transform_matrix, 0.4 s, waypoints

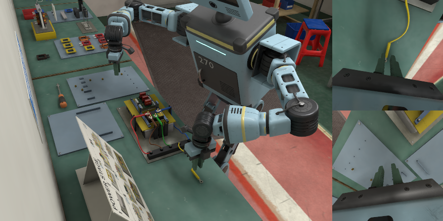R 397 -388 145, -1 -1 -100, 74 67 -1, 22. L 468 266 52, 1 -1 -100, -98 21 -1, 15. Base. Camera 1088 751 911, -53 -59 -61, -76 65 3
right matrix: -0.673 0.740 -0.007 0.397 0.740 0.673 -0.008 -0.388 -0.001 -0.010 -1.000 0.145; gripper: 0.022
left matrix: -0.212 -0.977 0.005 0.468 -0.977 0.212 -0.005 0.266 0.004 -0.006 -1.000 0.052; gripper: 0.015
base: 0.000 0.000 0.000

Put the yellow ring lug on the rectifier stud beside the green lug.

right matrix: -0.673 0.740 -0.007 0.397 0.740 0.673 -0.007 -0.388 -0.001 -0.010 -1.000 0.145
left matrix: -0.203 -0.979 0.008 0.471 -0.979 0.203 0.006 0.275 -0.007 -0.007 -1.000 0.006
